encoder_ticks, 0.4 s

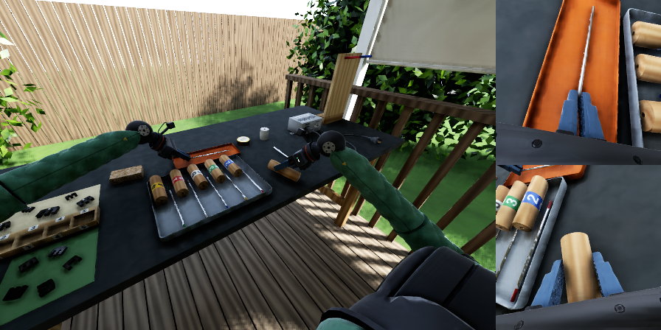R joints -7 53 24 132 -101 74 6, 597 -441 40, 60 47 -65, 44 -87 -22, 39. L joints 81 24 -81 85 -74 58 -38, 862 -129 27, -1 -69 -73, -100 2 0, 5. Torso joints 478. Camera 138 -46 455, 72 -39 -57, -48 -88 0
1967,2656,2319,3549,895,2892,2111,39,2966,2321,1128,3013,1202,2703,1617,5,478

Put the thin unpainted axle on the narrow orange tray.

1967,2656,2320,3549,895,2893,2111,0,2964,2323,1126,3015,1197,2699,1623,0,479
